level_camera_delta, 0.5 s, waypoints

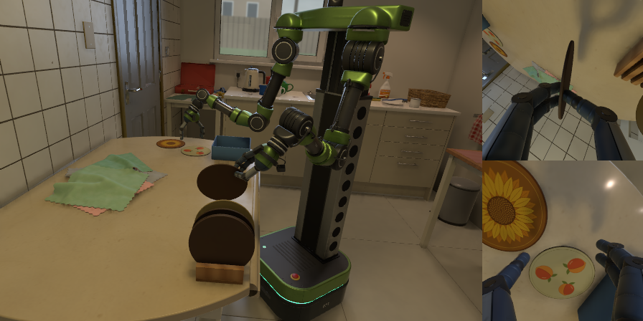R -250 505 1635, 2 100 1, 88 -2 47, 101, tips 0 -60 146, 12 58 146, -12 58 147. L 15 372 855, -66 64 39, -10 44 -89, 0, tips 0 7 144, 12 -7 147, -12 -8 146. Base. Camera 1342, 2 36 93, 100 -6 0

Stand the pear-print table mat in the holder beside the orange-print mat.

R500500500500500500501t500500500i500500500m500500500 L498477390468510475500t500474485i500526486m500525485 B500500500
